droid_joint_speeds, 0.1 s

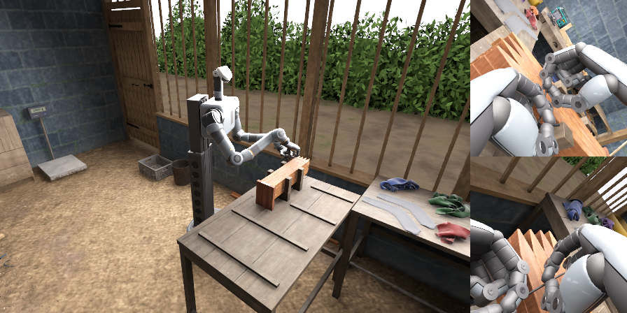R joints 31 13 -41 99 4 -78 34, 602 9 975, 12 -5 -99, 95 31 10, 0, tips 16 41 108, 24 49 109, 6 45 63, -14 43 56. L joints 2 12 -10 103 84 -51 33, 538 20 974, -13 -99 3, -97 13 22, 0, tips 17 -39 108, 24 -50 109, 6 -44 75, -13 -40 67. Torso joints 728. Base. Camera 719 -1724 1815, -27 86 -44, 95 30 0

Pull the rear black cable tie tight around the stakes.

[0.00, 0.00, 0.00, 0.00, 0.00, 0.00, 0.00, 1.00, 0.000, 0.000, 0.000, 0.000, 0.000, 0.000, 0.000, 0.000, 0.000, 0.000, 0.000, 0.000, 0.00, 0.00, 0.00, 0.00, 0.00, 0.00, 0.00, 1.00, -0.003, 0.021, -0.002, -0.002, -0.024, 0.009, 0.000, 0.000, 0.000, 0.000, 0.000, 0.000, 0.000, 0.000, 0.000, 0.00]
